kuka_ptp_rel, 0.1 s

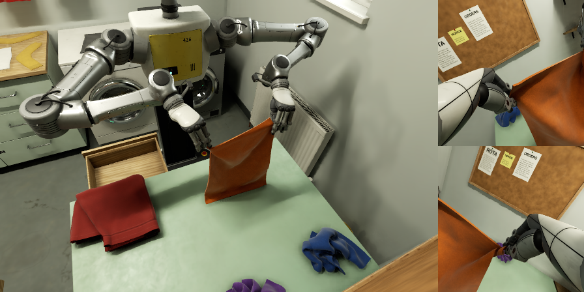R joints 70 56 -70 139 21 -78 95, 588 -51 1172, 38 25 -89, 89 16 42, 0, tips 18 47 134, 27 57 137, 6 46 131, -11 51 131. L joints 55 85 -66 140 17 -49 92, 587 220 1147, 38 -24 -89, -89 15 -42, 0, tips 19 -51 133, 27 -60 137, 5 -41 130, -11 -51 132. Torso joints 786. Base. Camera 1065 -231 1748, -59 29 -75, 39 92 5

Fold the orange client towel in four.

R: PTP_REL {A1 -0.16, A2 -0.25, A3 -0.56, A4 -1.45, A5 -0.17, A6 1.25, A7 -0.24}
L: PTP_REL {A1 0.08, A2 -0.98, A3 -0.37, A4 -1.37, A5 0.33, A6 0.31, A7 -0.66}
SET_torso({t1 -1.1})
